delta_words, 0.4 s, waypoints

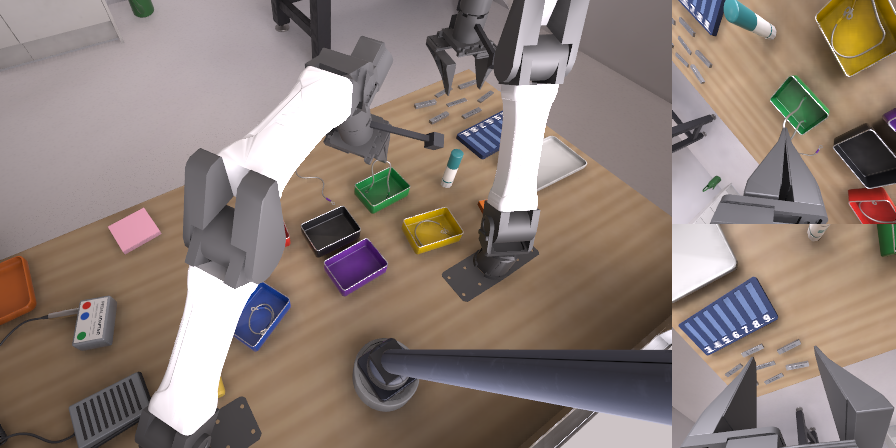R 286 511 723, 1 100 0, -95 0 -30, 75. L 95 523 514, 18 91 38, -42 42 -81, 0. Camera 646, 1 82 57, 100 -1 0

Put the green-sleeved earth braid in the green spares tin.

R right 0 tipaway 0 close 1 L right 13 down 46 away 13 tipaway 3 tipright 1
